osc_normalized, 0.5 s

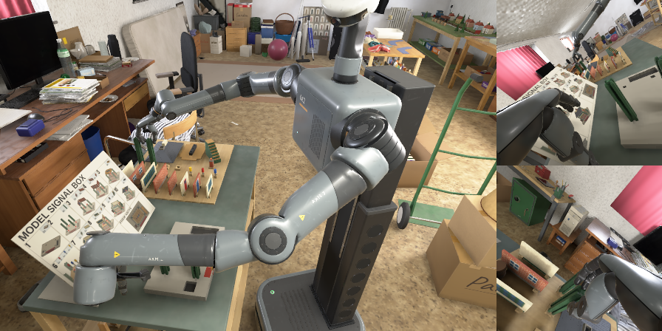R 637 -559 157, 1 0 -100, 94 -35 1, 32, tips 17 22 124, 26 71 125, 6 71 125, -13 40 67. L 683 126 154, 3 -27 -96, -13 95 -27, 96, tips 17 13 122, 29 -106 123, 6 -107 125, -18 -107 121. Base. Camera 475 682 829, -20 -80 -57, -97 23 1

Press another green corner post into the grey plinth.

[0.001, 0.001, -0.003, 0.000, 0.000, 0.000, 0.70, 0.000, 0.068, 0.000, -0.001, -0.050, 0.000, 0.000, -0.053, 0.000, 0.000, 0.000, 0.000, 0.000, 0.000, 0.000, 0.000, 0.000, 0.000, -1.00, 0.000, 0.000, 0.000, 0.000, 0.000, 0.000, 0.000, 0.000, 0.000, 0.000, 0.000, 0.000, 0.000, 0.000, 0.000]
